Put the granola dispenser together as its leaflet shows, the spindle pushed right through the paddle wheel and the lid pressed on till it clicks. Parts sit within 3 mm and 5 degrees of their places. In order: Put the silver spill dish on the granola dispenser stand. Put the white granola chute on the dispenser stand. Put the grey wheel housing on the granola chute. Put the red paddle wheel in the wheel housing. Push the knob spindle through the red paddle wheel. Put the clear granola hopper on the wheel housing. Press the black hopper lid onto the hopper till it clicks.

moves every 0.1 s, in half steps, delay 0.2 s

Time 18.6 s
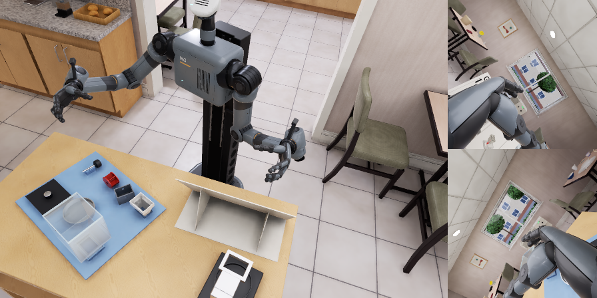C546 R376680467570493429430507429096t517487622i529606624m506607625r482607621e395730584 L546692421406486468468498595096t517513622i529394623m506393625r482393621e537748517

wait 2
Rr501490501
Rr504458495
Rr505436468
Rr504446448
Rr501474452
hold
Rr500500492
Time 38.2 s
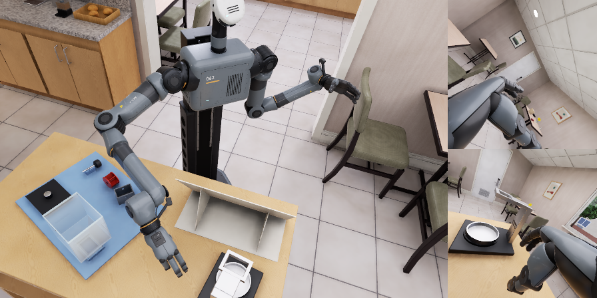C546 R476744354527595487549474417071t517503624i528590625m506591625r487540567e408695458 L644692525484486402401498516096t517513622i529394623m506393625r482393621e556748562

hold
R500494500 L500494500
R500484500e500482500 L500484500e500484500
R500472500e500468500 L500472500e498468499
R500462500e500460500 L499462502e496458499
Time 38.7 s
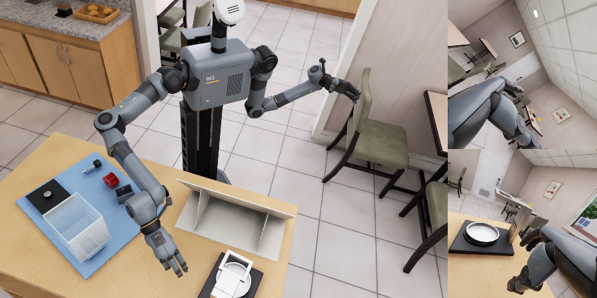C546 R476744354527595487549475417071t517503624i528590625m506591625r487540567e408695458 L645691525485486402401498516096t517513622i529394623m506393625r482393621e556748562

R499454502e498456501 L499454502e502458501
R500446500e498452501 L500448500e505458503
R500450500e498454501 L500450500e505458503
R500456500e498458501 L500456500e502458501
R500458500e499460502 L500458500e500460500
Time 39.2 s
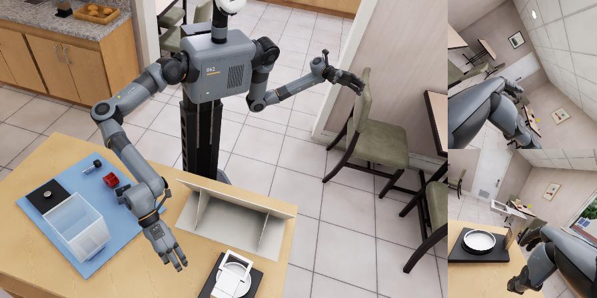C546 R476733354527595487549475417071t517503624i528590625m506591625r487540567e407684458 L645680525485486402401498516096t517513622i529394623m506393625r482393621e557738562

R500460500e500460500 L500462500e498460499
R500460500e500460500 L500462500e498460499
R498460499e500458500 L500460500e500460500
R500462500e500460500 L500460500e500460500
R500460500e499460502 L500460500e498460499
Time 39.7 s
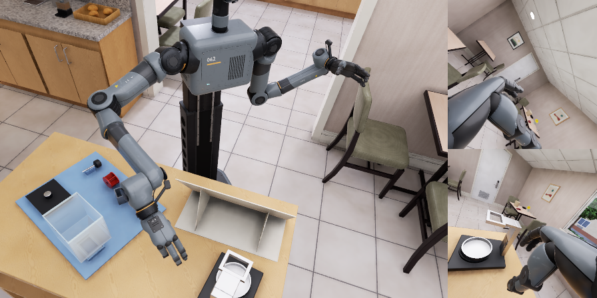C546 R476720354527595487549475417071t517503624i528590625m506591625r487540567e407672458 L645668525485486402401498516096t517513622i529394623m506393625r482393621e557727562

R500460500e499460502 L500460500e498458499
R500458500e499458502 L500460500e498458499
R500460500e500460500 L499460502e499458498
R500460500e500458500 L499460502e501458498
R500458500e499458502 L500458500e500458500
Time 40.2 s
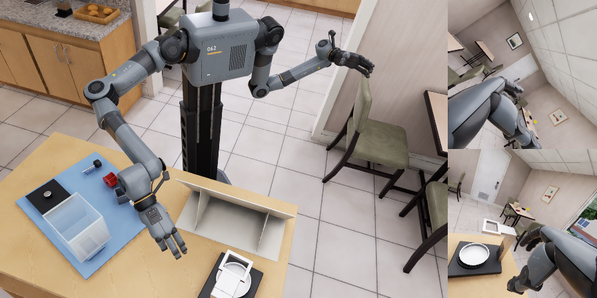C546 R476709354527595487549475417071t517503624i528590625m506591625r487540567e407661458 L645657525485486402401498516096t517513622i529394623m506393625r482393621e557716562

R500460500e499460502 L500462500e498458499
R500472500e502464501 L500470500e493458496
R500484500e500478500 L500484500e495474497
Le498492499
hold
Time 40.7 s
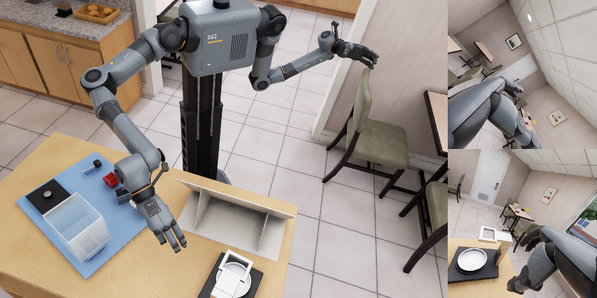C546 R476700354527595487549475417071t517503624i528590625m506591625r487540567e408650458 L645647525485486402401498516096t517513622i529394623m506393625r482393621e556704562

hold
hold
hold
R476518521501508498500
R451538539503516497500
R433552553506522493500
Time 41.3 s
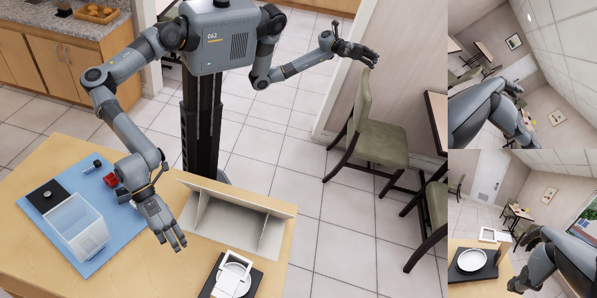C546 R476700354527595486549474417071t517503624i528590625m506591625r487540567e408650458 L645647525485486402401498516096t517513622i529394623m506393625r482393621e556704562

R426554555508528492500
R427556558510532492500
R435552560510534492500
R443546562508536492500
R449542561508538492500
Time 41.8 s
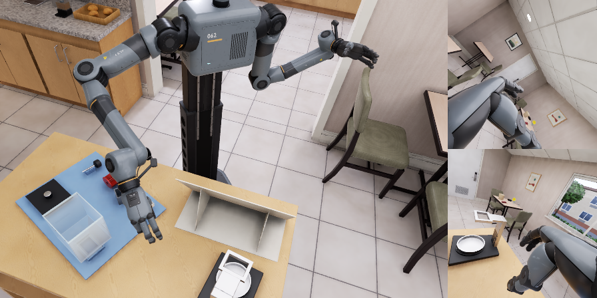C546 R457713368529595486525478406071t517503624i528590624m506591625r487540567e397652473 L644647525484486402401498516096t517513622i529394623m506393625r482393621e556703562

R455538563510538492500
R459534562510536494500
R465534561510536494500
R469534562508536494500
R471534563508538494500
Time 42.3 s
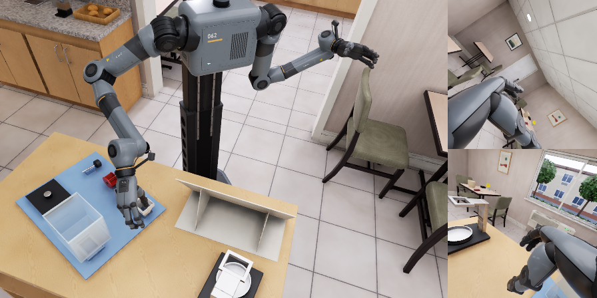C546 R445723385530594483490485402071t517503624i528590624m506591625r487540567e394667496 L644647525485486402401498516096t517513622i529394623m506393625r482393621e556703562

R473534565508538494500
R476538568508536494500
R478540571508536494500e533528573
R477546574508534494500
R478548575508532494500 L500498500
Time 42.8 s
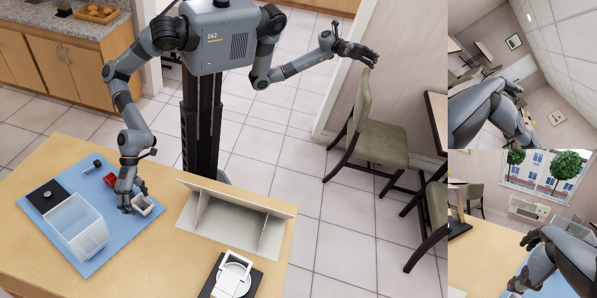C546 R437733403529593479456493410071t517503624i528590624m506591625r487540567e401679517 L645647525485486402401498516096t517513622i529394623m506393625r482393621e556703562

R484542562507522496500
R490534545505514497500
R496522524
R498510508500502500500
hold
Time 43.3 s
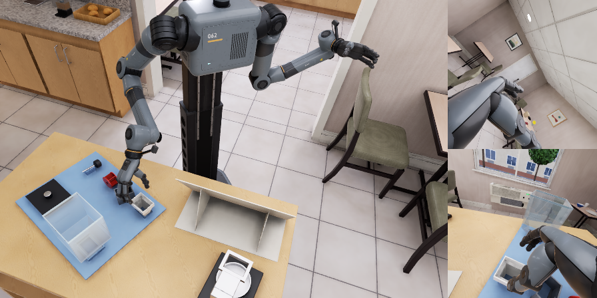C546 R432744419528593477437500422071t517503624i528590624m506591625r487540567e410683534 L645647525485486402401498516096t517513622i529394623m506393625r482393621e556704562

R500500500
hold
hold
R503522497501500502500t500502500i500497500m500497500
R506542493503500503500t500503500m500498500e512514485
R508548494t500515500i499491500m500492499r500500498e514516485
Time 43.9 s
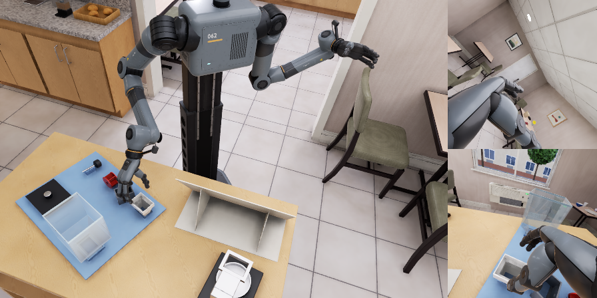C546 R432744419528593477437500422071t517503624i528590624m506591625r487540567e411684535 L645647525485486402401498516096t517513622i529394623m506393625r482393621e556704562

R505544495t500501500i500498500m500499500r500501500e515514489
R505534497t500511499i500494500m500493499r500500499e515514491
R504524499t500499499i500497500m500498500r500500501e512510495
R502514499t500503500i499495500m500495500
Rt499500500i500499500m500500501
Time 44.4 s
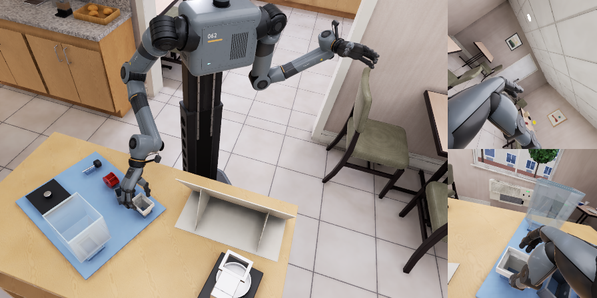C546 R434755418527594479437500422058t517510624i527584625m506586624r487541566e415688532 L645647525485486402401498516096t517513622i529394623m506393625r482393621e556703562

R500504500t501515499i500494500m500495500r500500499
R500504500t502529495i499487499m500489498r500500497
Rt503538491i499482498m500483496
Rr500500497
Rt503537490i498479497m500481495r500500497
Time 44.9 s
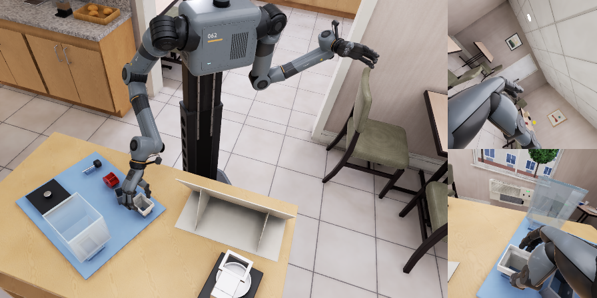C546 R434757418527594478437500422053t517513623i527582625m506583625r487540565e416688532 L645647525485486402401498516096t517513622i529394623m506393625r482393621e556703562

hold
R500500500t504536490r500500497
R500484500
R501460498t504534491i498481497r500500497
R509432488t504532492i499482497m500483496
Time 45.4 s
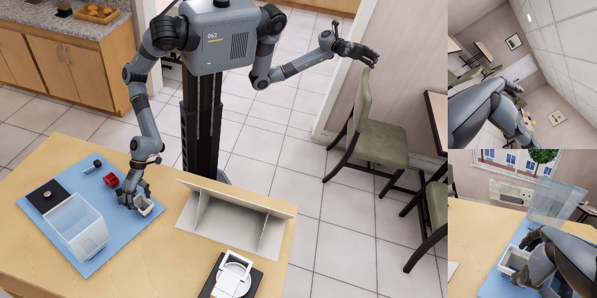C546 R434757418527594478437500422051t516514623i527582625m506582625r487540561e416688532 L645647525485486402401498516096t517513622i529394623m506393625r482393621e556703562

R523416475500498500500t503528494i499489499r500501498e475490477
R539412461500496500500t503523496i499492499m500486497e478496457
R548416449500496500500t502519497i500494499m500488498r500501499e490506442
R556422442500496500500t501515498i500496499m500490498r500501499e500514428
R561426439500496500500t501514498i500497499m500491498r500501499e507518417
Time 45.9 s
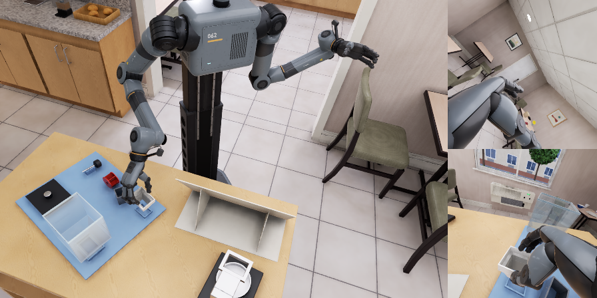C546 R439739413527594478438500421048t517516623i526577625m506583625r487541558e411686528 L644647525485486402401498516096t517513622i529394623m506393625r482393621e556703562

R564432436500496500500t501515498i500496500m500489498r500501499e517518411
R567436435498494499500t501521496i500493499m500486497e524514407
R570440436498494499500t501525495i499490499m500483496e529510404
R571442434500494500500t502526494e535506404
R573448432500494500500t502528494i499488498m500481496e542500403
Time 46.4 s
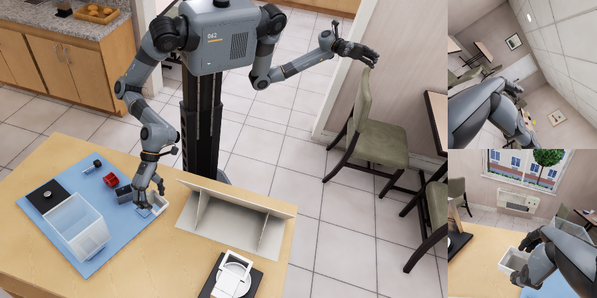C546 R454722398528594479441500420049t518515624i526577624m506584625r486542557e414691505 L644647525485486402401498516096t517513622i529394623m506393625r482393621e556703562

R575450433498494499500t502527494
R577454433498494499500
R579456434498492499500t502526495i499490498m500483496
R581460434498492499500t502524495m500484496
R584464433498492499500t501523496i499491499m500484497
